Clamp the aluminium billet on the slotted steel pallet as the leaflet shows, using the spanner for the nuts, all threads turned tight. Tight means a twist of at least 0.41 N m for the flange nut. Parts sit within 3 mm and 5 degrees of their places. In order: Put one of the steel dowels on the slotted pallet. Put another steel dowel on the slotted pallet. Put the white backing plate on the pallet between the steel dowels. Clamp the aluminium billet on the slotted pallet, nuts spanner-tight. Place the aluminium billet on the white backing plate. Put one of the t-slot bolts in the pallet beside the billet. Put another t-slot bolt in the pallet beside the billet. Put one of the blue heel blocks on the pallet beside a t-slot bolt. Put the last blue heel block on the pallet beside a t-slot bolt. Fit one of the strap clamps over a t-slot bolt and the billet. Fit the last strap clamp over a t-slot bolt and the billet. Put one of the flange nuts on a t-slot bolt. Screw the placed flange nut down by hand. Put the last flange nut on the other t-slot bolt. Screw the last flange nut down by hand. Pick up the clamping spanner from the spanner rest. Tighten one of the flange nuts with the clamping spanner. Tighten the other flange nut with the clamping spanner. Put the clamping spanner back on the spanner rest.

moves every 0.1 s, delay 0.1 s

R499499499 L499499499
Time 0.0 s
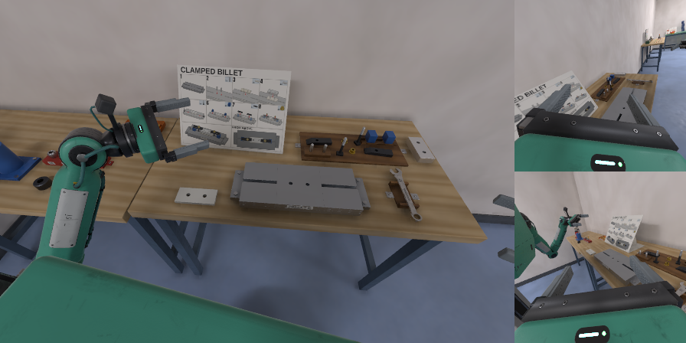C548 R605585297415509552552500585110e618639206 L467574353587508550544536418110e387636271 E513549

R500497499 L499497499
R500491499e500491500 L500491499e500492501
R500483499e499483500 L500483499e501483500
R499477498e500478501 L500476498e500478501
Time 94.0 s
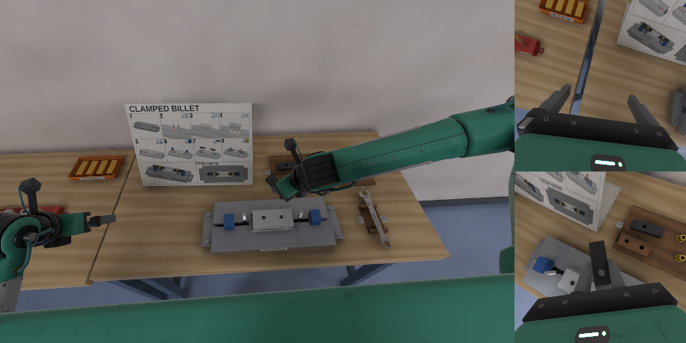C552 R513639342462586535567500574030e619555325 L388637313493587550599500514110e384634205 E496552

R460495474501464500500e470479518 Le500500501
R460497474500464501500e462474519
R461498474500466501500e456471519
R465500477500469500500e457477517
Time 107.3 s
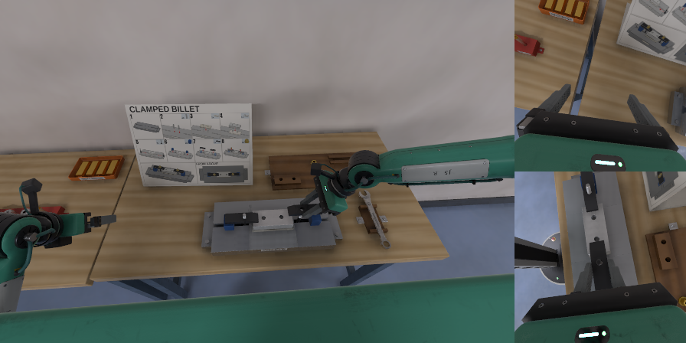C552 R536646328450586495491500600030e642555304 L388638313493587550599500514110e384634205 E496552

R501508499
R500498499
R500497499
hold
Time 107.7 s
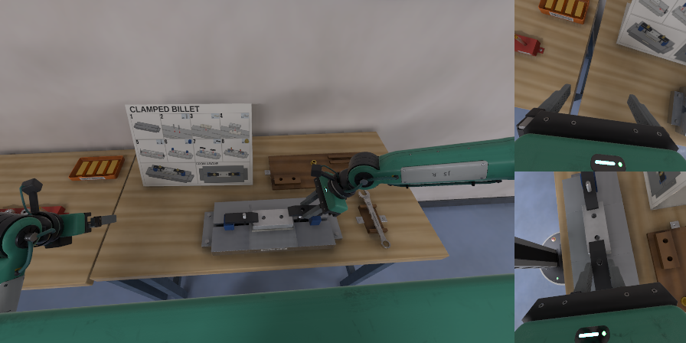C552 R536646328450586495491500600030e642555304 L388638313493587549599500514110e384634205 E496552

hold
hold
hold
R500497499
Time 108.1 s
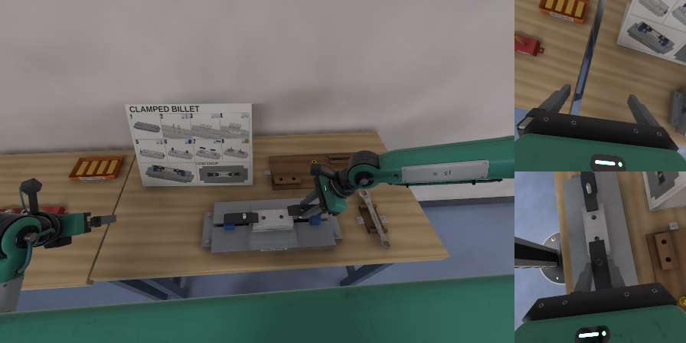C552 R536646328450587495491500600030e642555304 L388638313493587550599500514110e384634205 E496552

R500495499
R500493498
R501492498
R501493499501501500500
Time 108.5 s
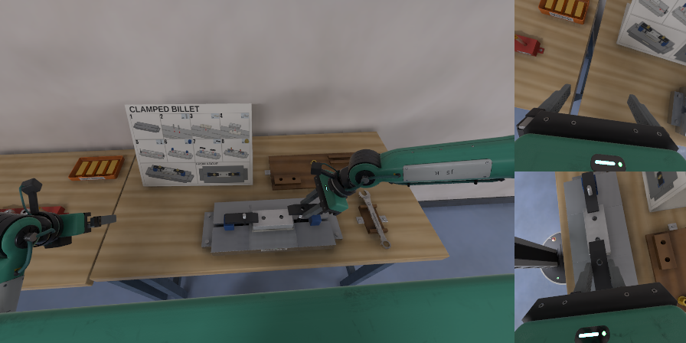C552 R536644327450587495491500600030e642555304 L388638313493587550599500514110e384634205 E496552

R500496499
hold
hold
hold
hold
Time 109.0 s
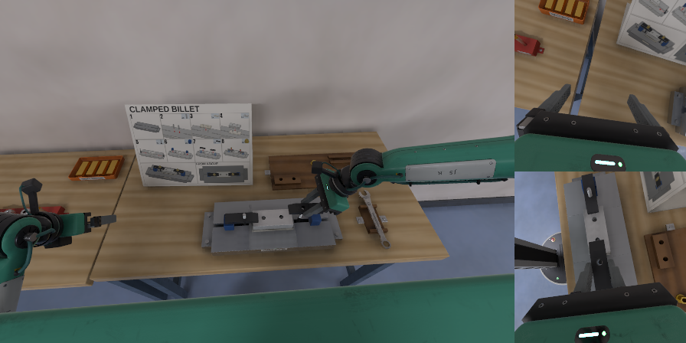C552 R536643327450587496492500600030e643554303 L388638313493587550599500514110e384634205 E496552

R500499499
R500501499500500499500
R500504499499500498500
R500505500
R500504500500500499500
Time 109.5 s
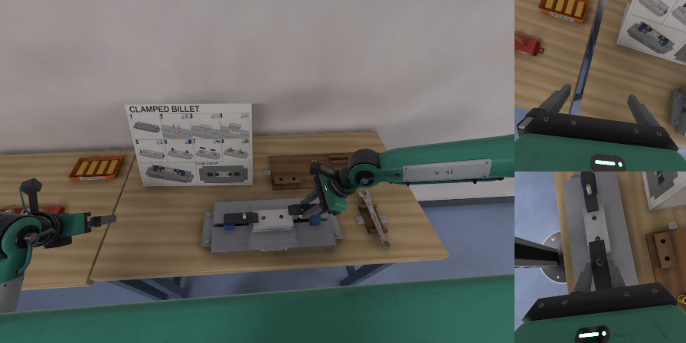C552 R536645327452587495492501600030e642554304 L388638313493587550599500514110e384634205 E496552

R500504499
R500504498
R500504498
R500504499
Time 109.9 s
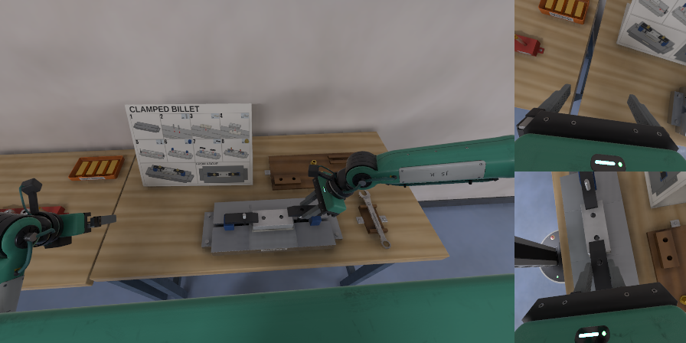C552 R536648327452588496492501600030e641556306 L388638313493587550599500514110e384634205 E496552

R500504499
R500504499
R501504499
R501504499
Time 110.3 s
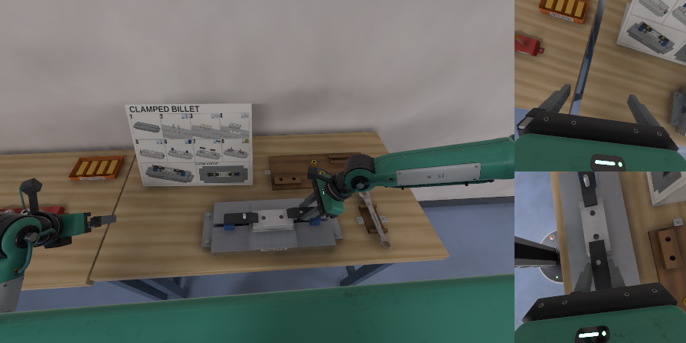C552 R536650327452588496492501600030e640557306 L388638313493587550599500514110e384634205 E496552

R500504499
R500504498e496500504
R500504498
R500504499
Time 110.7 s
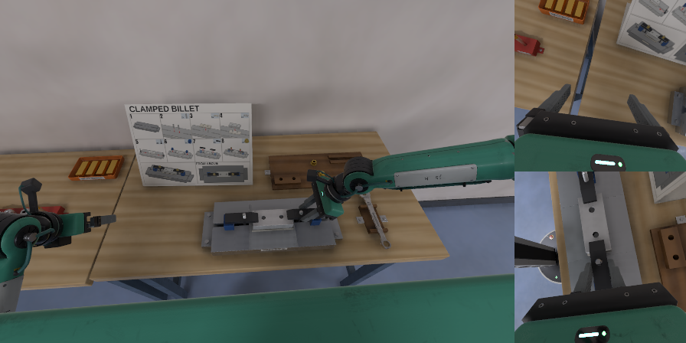C552 R536652327452588496492501600030e640557307 L388637313493587550599500514110e384634205 E496552

R500504499
R501503499
R501502499500500500500
hold
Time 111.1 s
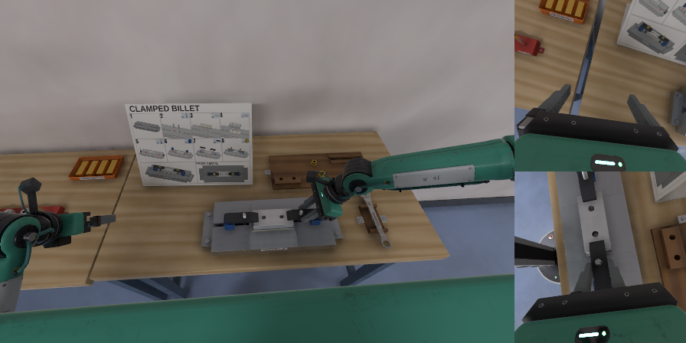C552 R536653328452588496492500600030e639557308 L388637313493587550599500514110e384634205 E496552

hold
R501499499500500500500
hold
R500499499
hold
R500498499
hold
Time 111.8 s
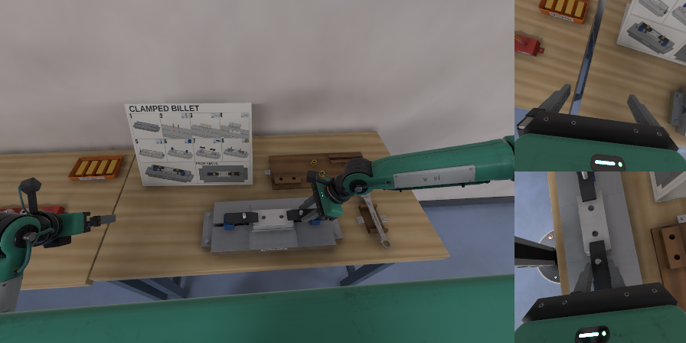C552 R536653327452588496492501600030e640557307 L388637313493587550599500514110e384634205 E496552

hold
hold
R500499499500500500511
hold
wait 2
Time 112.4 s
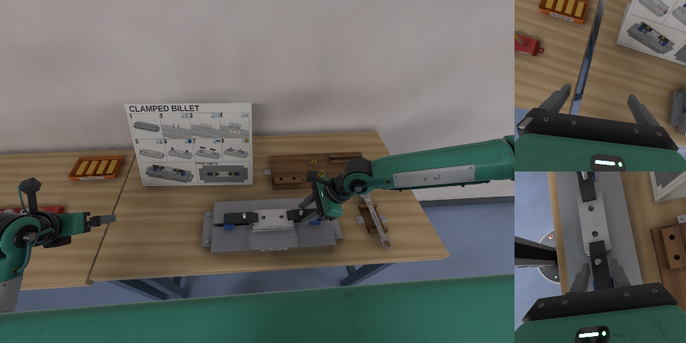C552 R536653328452588496492501600041e639557307 L388637313493587550599500514110e384634205 E496552

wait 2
R505492499e508502491
R511483499e514503482
R514477499
R515475502500500499500
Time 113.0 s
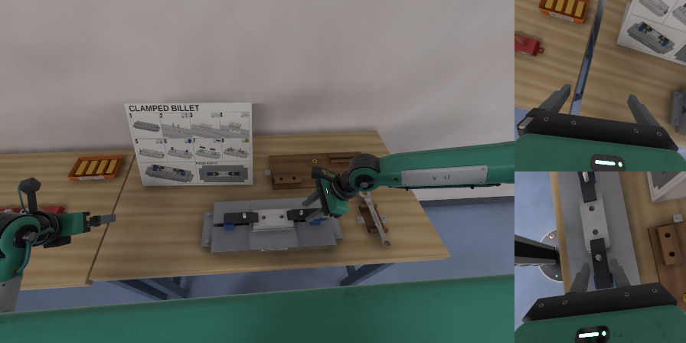C552 R539648328453588496492501600041e643558303 L388637313493587550599500514110e384634205 E496552

R514478511501497498500
R514484523502493496490
R513492540504489492500
R513500554505485489500e475491532
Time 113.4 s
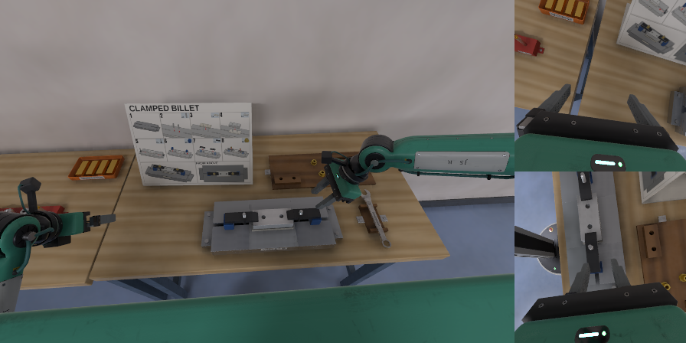C552 R546639339459591495482498598031e644553302 L388637313493587550599500514110e384634206 E496552

R513507559505482488500e469494537
R513512560506482488500e467498536
R513517558506483488500e466503534
R513520557506483487500e462505534
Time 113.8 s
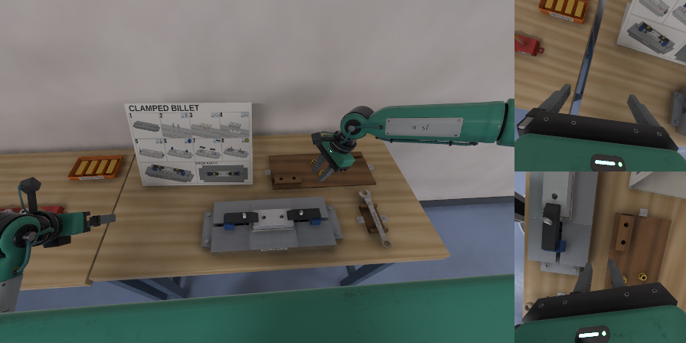C552 R551644362475597493459496591031e634552312 L388637313493587549599500514110e384634205 E496552

R513525555507482487500e460511533
R513528553507483488500e461516528
R511528545505485489500e463516523
R509525534504488491500
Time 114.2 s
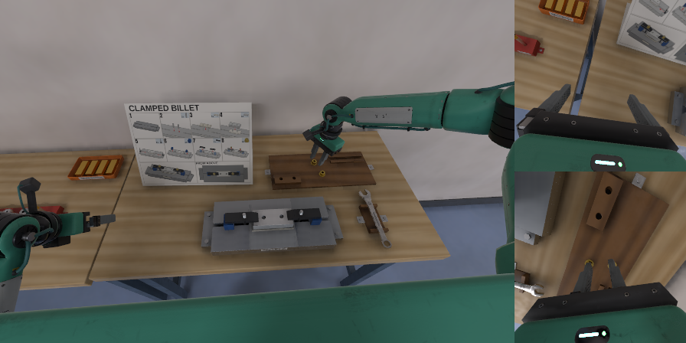C552 R556655386494600497436499577031e618555326 L388637313493587550599500514110e384634205 E496552

R506520519504493495500
R504515506
R502507501
hold
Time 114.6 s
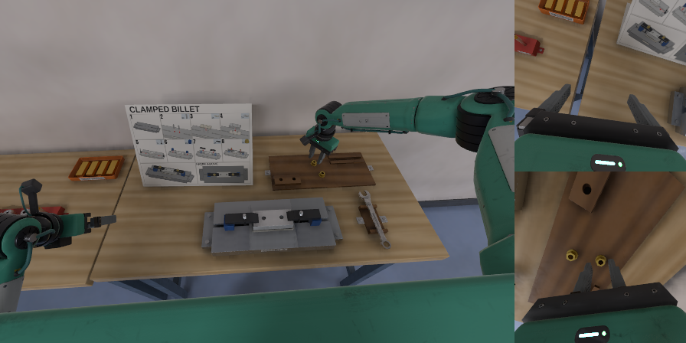C552 R557664394500600500429500571031e609562330 L388638312493587550599500514110e385634204 E496552

hold
R500500499
hold
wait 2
R501506499500499499500
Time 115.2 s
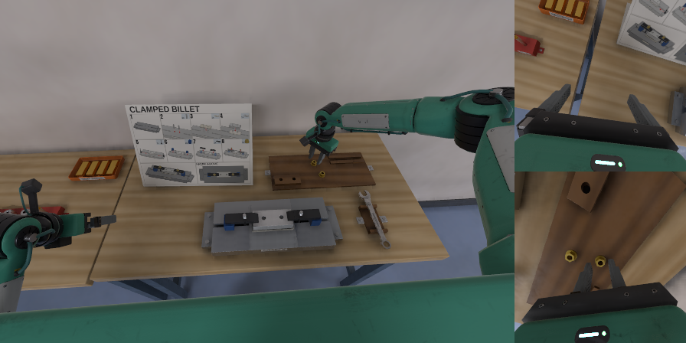C552 R557664394500600500430500571031e609563330 L388638313493587550599500514110e385634204 E496552

R502512500
R501512501
R501508500501500500500
hold
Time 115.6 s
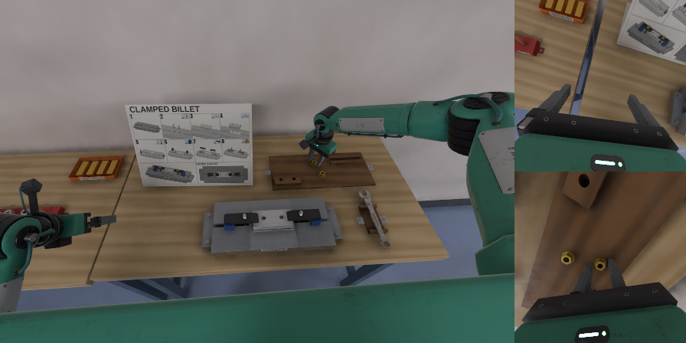C552 R558669394501600500429501570031e607566331 L388638312493587549599500514110e385634204 E496552

R501500499
hold
R500499499500500500469
hold
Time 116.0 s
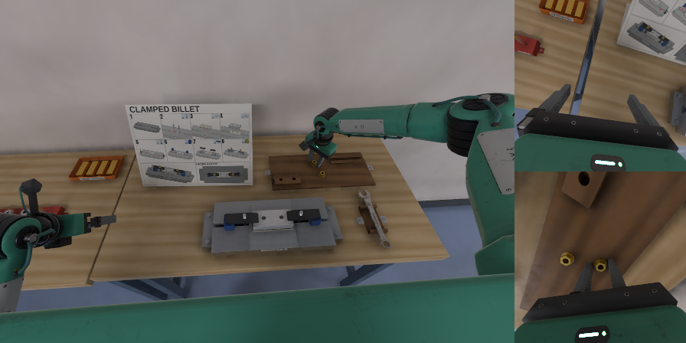C552 R558669394501600501429500570031e607566331 L388638313493587550599500514110e385634204 E496552

R500499499
hold
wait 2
R499489497
R498478493500498500500
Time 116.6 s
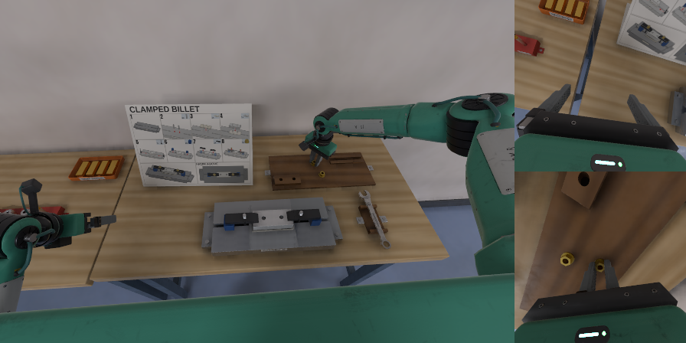C552 R558669394501600501429500570016e607566331 L388638313493587550599500514110e385634204 E496552

R493472479500494500500
R487471464500490500500
R484470454499488500500e517475491 Le499501502
R482470450499487500500e516475490
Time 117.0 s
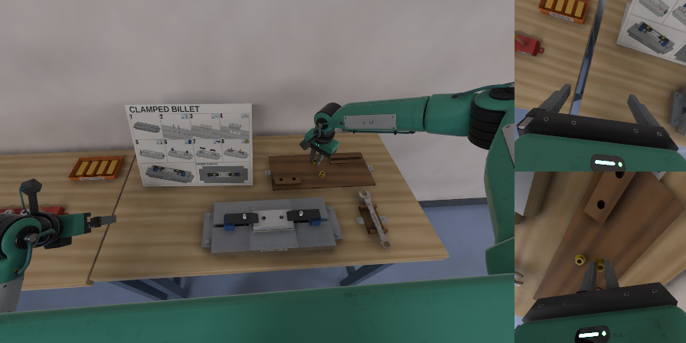C552 R554657383501600502421500562016e615555327 L388638312493587550599500514110e385634204 E496552

R480472447499487500500e513480491
R480475445498486500500e510482492
R480478444498486500500e507485494
R479482443499486500500e502489497
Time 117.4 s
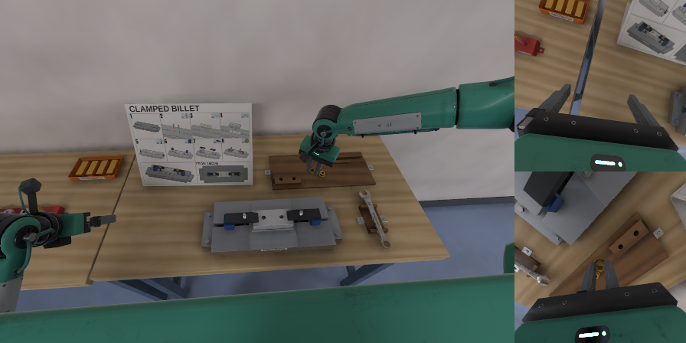C552 R547646363501600501412500547016e620547324 L388637313493587550599500514110e384634205 E496552

R479487442499486500500e499491500
R480492442499487500500e495494503
R482497450499489500500
R486503461499491500500
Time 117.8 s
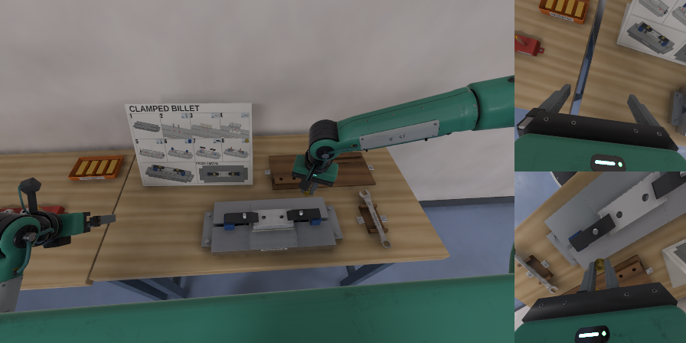C552 R538640338501600501404501528016e620543324 L388637313493587550599500514110e384634205 E496552

R492507477499495500500
R497509491499498500500
R500506497
hold
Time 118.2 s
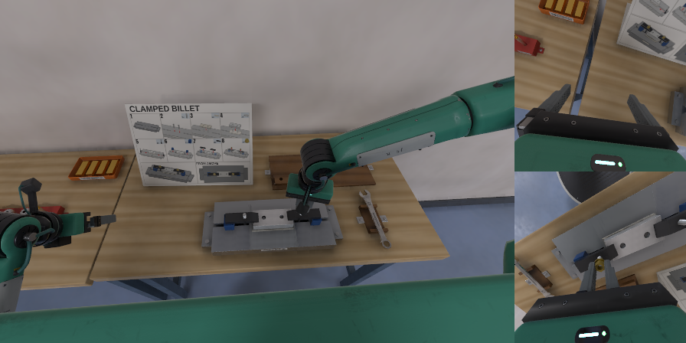C552 R535643327501600499402501519016e617545326 L388637313493587549599500514110e384634205 E496552

hold
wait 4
R501500499
hold
hold
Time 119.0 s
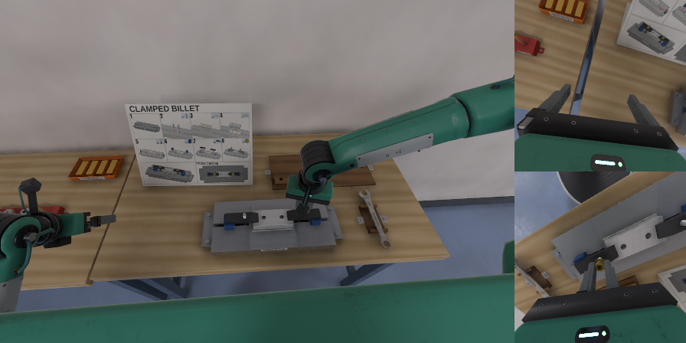C552 R535644327501600499402501519016e617545326 L388637313493587550599500514110e384634205 E496552

R501499500
hold
hold
R501501499
R501503500501500500500
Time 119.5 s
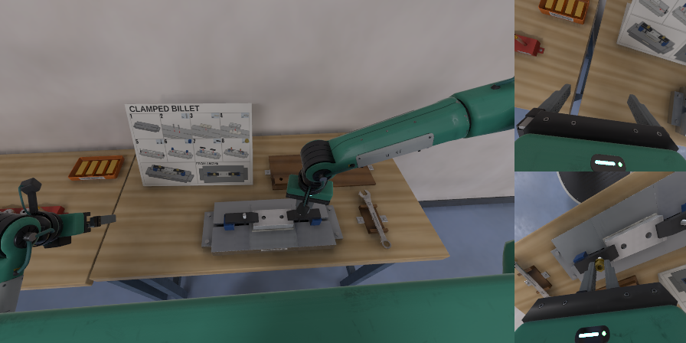C552 R535644327501600499402501519016e617545326 L388637313493587550599500514110e384634205 E496552

R501504501
R501504501
R501505500
R501505499
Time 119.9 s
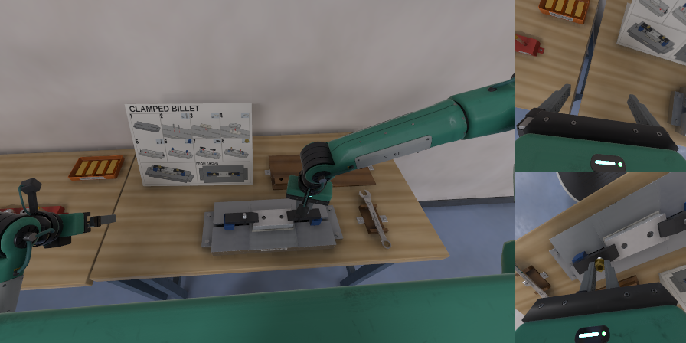C552 R535646328501600500402501519016e617547326 L388637313493587550599500514110e384634205 E496552

R501499499
hold
hold
hold
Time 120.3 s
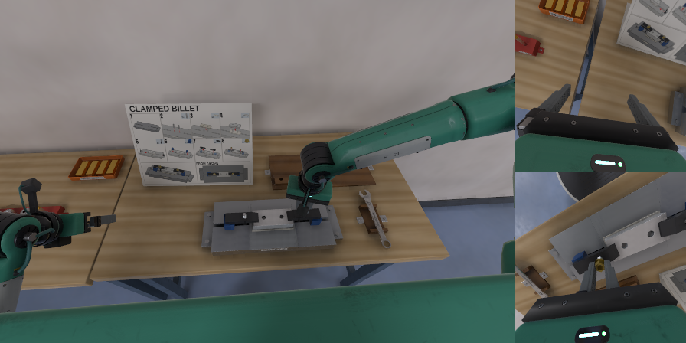C552 R535646328501600500402501519016e617547326 L388637313493587549599500514110e384634205 E496552

hold
hold
R500499498
R500497498
R500495498501501501500
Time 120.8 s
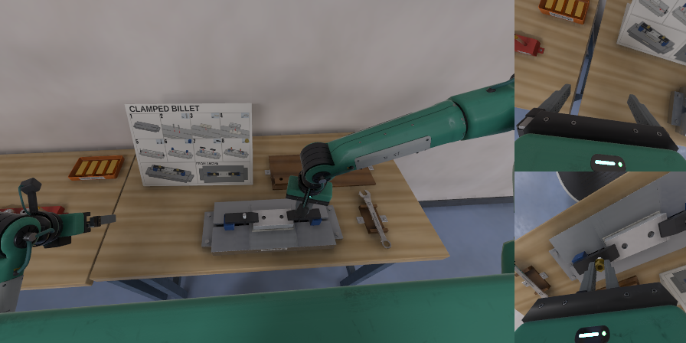C552 R535645328501600500402501519016e617547326 L388637313493587550599500514110e384634205 E496552

R500494499
R501494499
hold
R500498499
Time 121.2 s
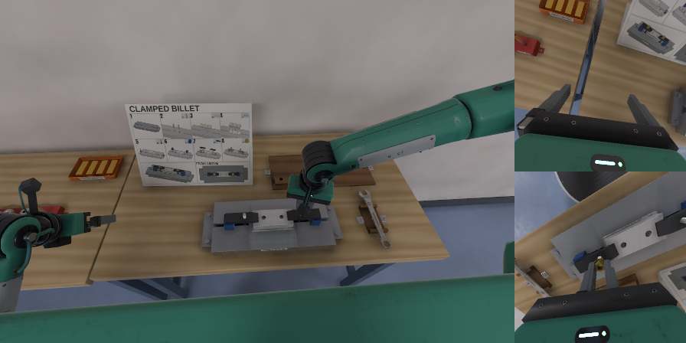C552 R535643328500600501402500520016e618546326 L388637313493587550599500514110e384634205 E496552

hold
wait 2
R500500499
R500502499
R500504499499499499500
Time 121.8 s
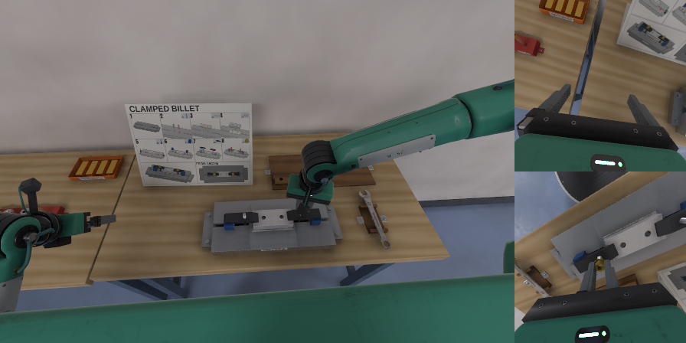C552 R535643328500600501402500520016e618546326 L388637313493587550599500514110e384634205 E496552

R500505499
R500506499
R501506499
R501499499
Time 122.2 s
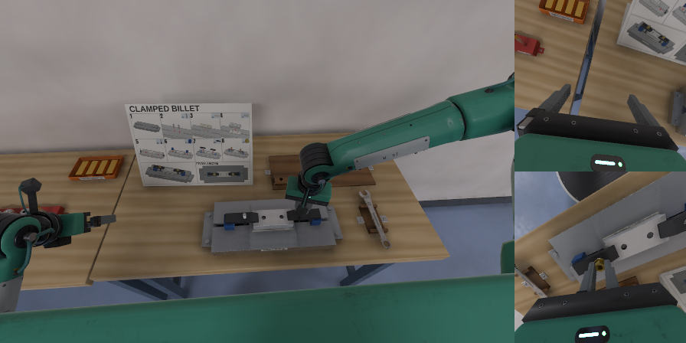C552 R535646328501600500402501519016e616547327 L388637313493587550599500514110e384634205 E496552

hold
hold
hold
hold
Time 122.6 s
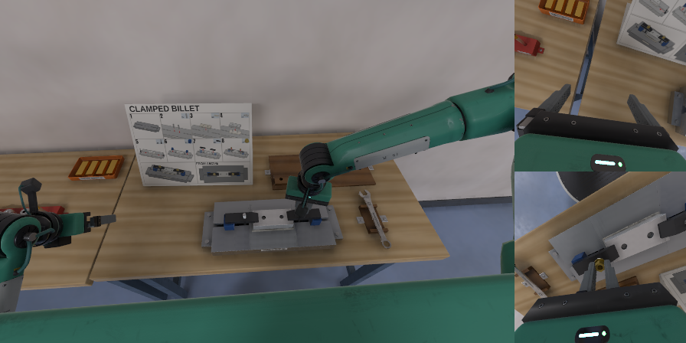C552 R535646328501600500402501519016e616547326 L388637313493587549599500514110e384634205 E496552

hold
hold
R501499498
R501499498501501500500
hold
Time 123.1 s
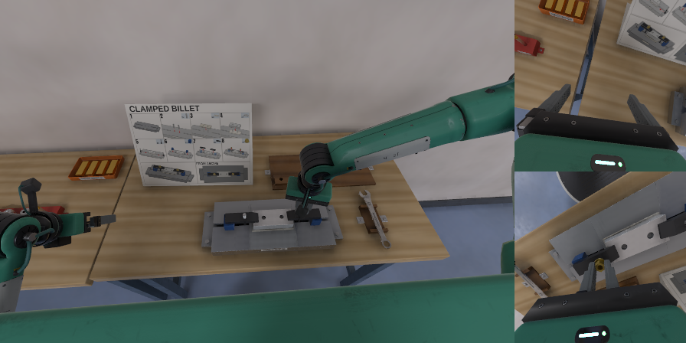C552 R535646328501600500402501519016e617547326 L388637313493587550599500514110e384634205 E496552

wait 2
R501500499
R501503499500501501500
R501505498
R501505499
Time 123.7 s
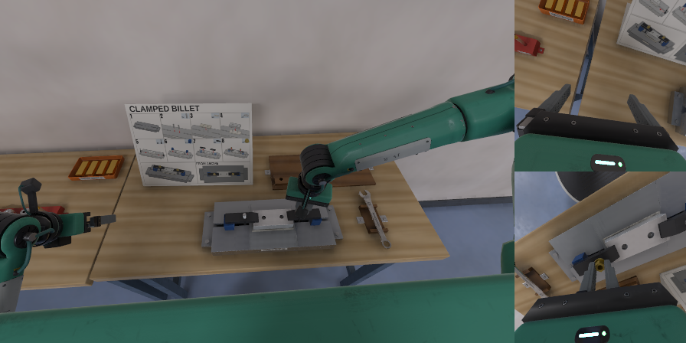C552 R535647327501600501402500521016e617548326 L388637313493587550599500514110e384634205 E496552

R500505499
R500504499
hold
R501499499
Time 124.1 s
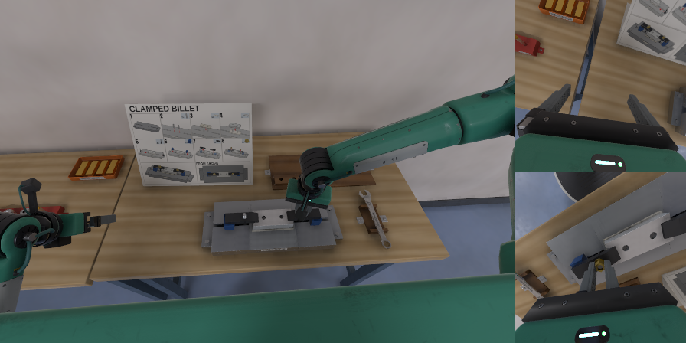C552 R535648328501600501402500521016e617549327 L388637313493587550599500514110e384634205 E496552

hold
hold
hold
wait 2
R500499498500513500500
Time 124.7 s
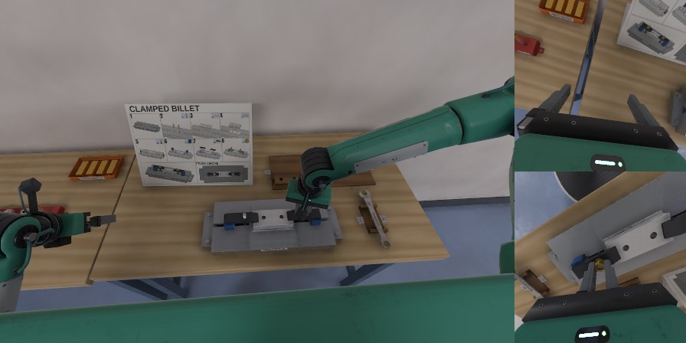C552 R535648328501600501402500521016e617549326 L388637313493587550599500514110e384634205 E496552

R500499498500528500500
R501500498500540500500
R501500499500548501500e505510497
R501500499500552501500
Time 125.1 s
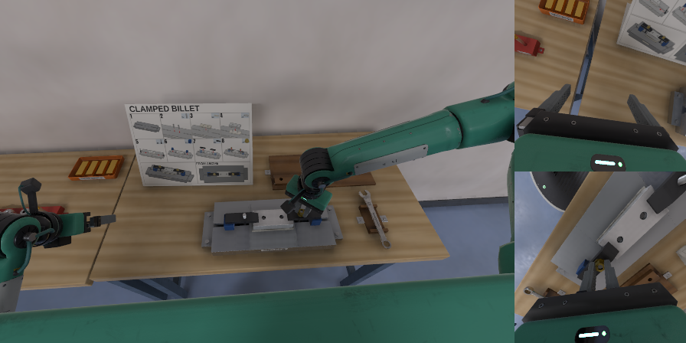C552 R535648327501600501429500571016e619553325 L388637313493587550599500514110e384634205 E496552

R501500499500553501500
R501500499500553501500e503511497
R500500499500552500500
R500500499500552500500
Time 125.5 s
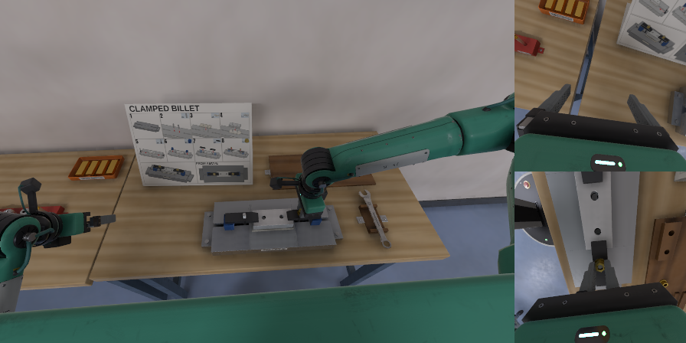C552 R535648328501600501502499600016e621557324 L388637313493587550599500514110e384634205 E496552

R501500499500552501500e504511496
R501500499500553501500
R501500499500553500500
R501500499500552500500e503510497
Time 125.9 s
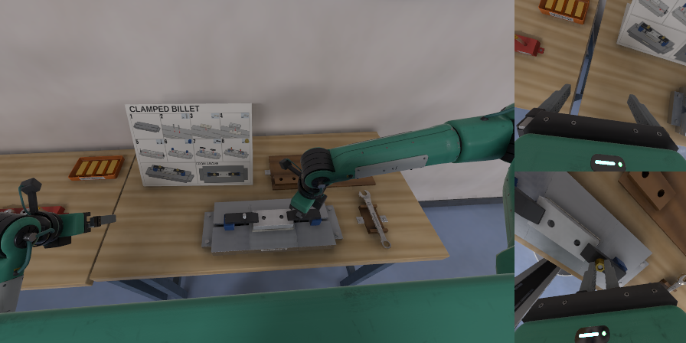C552 R535649328500600501567499575016e622562323 L388637313493587550599500514110e384634205 E496552

R501500499500552500500
R501500499500553500500
R501500499500553500500e502511497
R501500499500552500500
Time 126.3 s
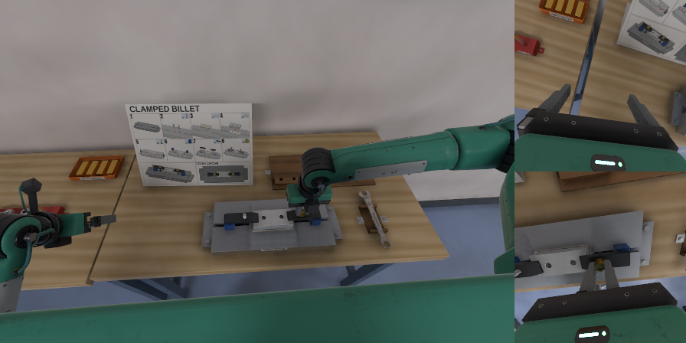C552 R535649327500600501600500503016e624567321 L388638313493587550599500514110e385634205 E496552

R501500499500550500500
R501500499500541500500e501509497
R501500499500530500500
R501500499500516500500
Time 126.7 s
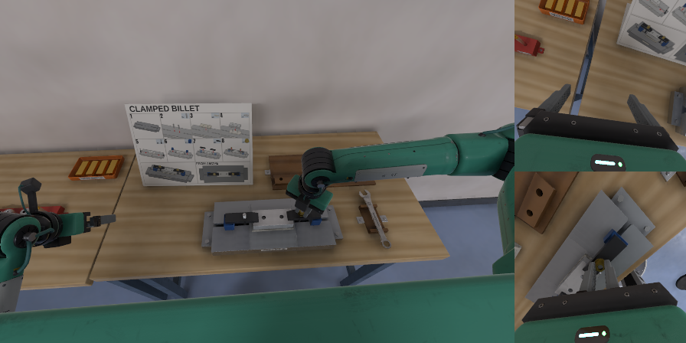C552 R535648328500600500577500436016e625572319 L388637313493587550599500514110e384634205 E496552

R501500499501505499510
hold
R500500499500500500500
hold
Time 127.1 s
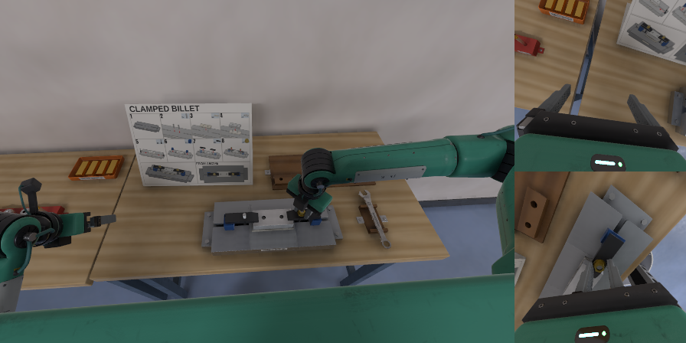C552 R535649327501600501574500433026e625572319 L388637313493587550599500514110e384634205 E496552

hold
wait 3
R500499499500486500500
R500499499500471500500e497491504
R501499499500458499500
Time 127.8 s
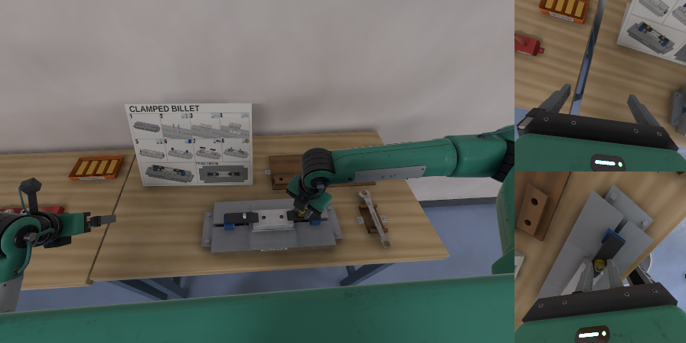C552 R535649327501600501579500439026e625572319 L388637313493587550599500514110e384634205 E496552

R501499499500450499500
R500499499499447500500e498489504
R500499499500446500500
R500499499500446500500e496487505
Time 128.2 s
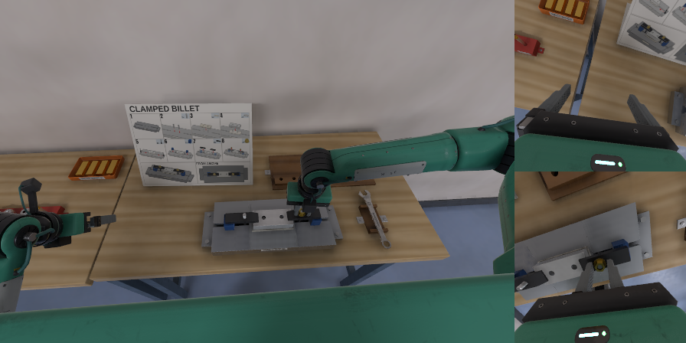C552 R535649327501600500600499506026e624567321 L388637313493587550599500514110e384634205 E496552

R500499499500446500500
R500499499500446500500
R500499499500446500500e496488504
R500499499500446500500
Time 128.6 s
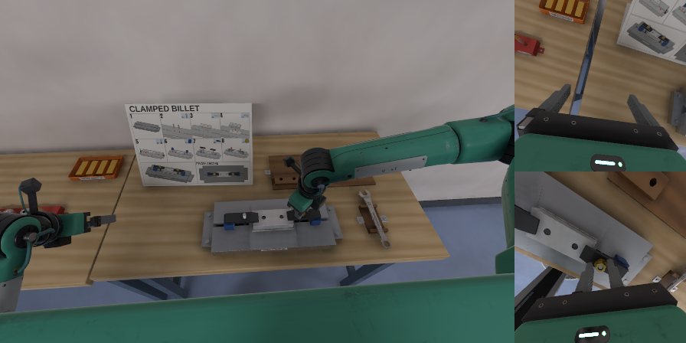C552 R535649327501600501563499578026e622563323 L388637313493587550599500514110e384634205 E496552

R500499499500446500500
R500499499500446500500e496487504
R500499499500445500500
R500499500500445499500
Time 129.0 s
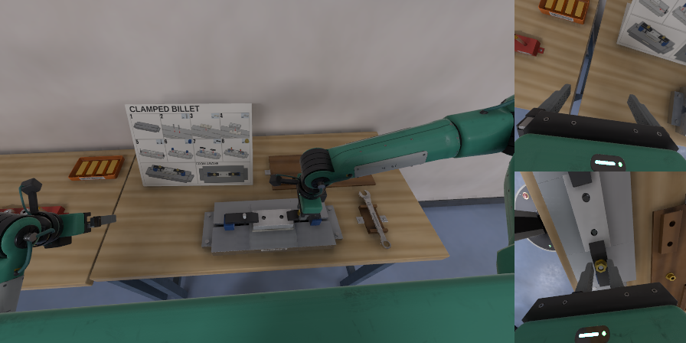C552 R535649327501600501485499599026e620557324 L388638313493587550599500514110e384634205 E496552

R500499499500446499500e495489504
R501499499500446500500
R500499499500446500500e493486504
R500499499500446500500
